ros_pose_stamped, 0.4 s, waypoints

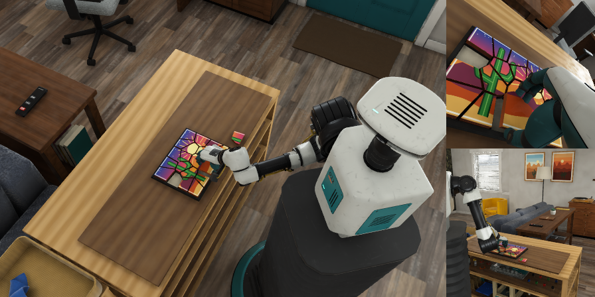R 315 -402 64, 7 -10 -99, 63 -77 13, 48, tips 15 14 124, 23 79 125, 6 75 125, -10 43 56, -22 41 51. Base. Camera 442 377 1428, -13 -52 -84, -98 21 2
pose: {position: {x: 0.3154, y: -0.4022, z: 0.0636}, orientation: {x: 0.939, y: 0.337, z: 0.017, w: 0.061}}
gripper: {position: 0.0481}
thumb: {thumb_x: 0.0153, thumb_y: 0.0142, thumb_z: 0.1241}
index: {index_x: 0.0234, index_y: 0.0791, index_z: 0.1252}
middle: {middle_x: 0.0062, middle_y: 0.0755, middle_z: 0.1251}
ring: {ring_x: -0.0101, ring_y: 0.0426, ring_z: 0.0560}
little: {little_x: -0.0218, little_y: 0.0415, little_z: 0.0513}
base: {forward: 0.0000, left: 0.0000, turn_left: 0.000}

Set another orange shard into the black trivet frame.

pose: {position: {x: 0.3160, y: -0.4033, z: 0.0603}, orientation: {x: 0.939, y: 0.337, z: 0.017, w: 0.061}}
gripper: {position: 0.0341}
thumb: {thumb_x: 0.0161, thumb_y: 0.0263, thumb_z: 0.1225}
index: {index_x: 0.0229, index_y: 0.0729, index_z: 0.1246}
middle: {middle_x: 0.0061, middle_y: 0.0693, middle_z: 0.1236}
ring: {ring_x: -0.0106, ring_y: 0.0421, ring_z: 0.0565}
little: {little_x: -0.0211, little_y: 0.0406, little_z: 0.0519}
base: {forward: 0.0003, left: -0.0004, turn_left: 0.000}
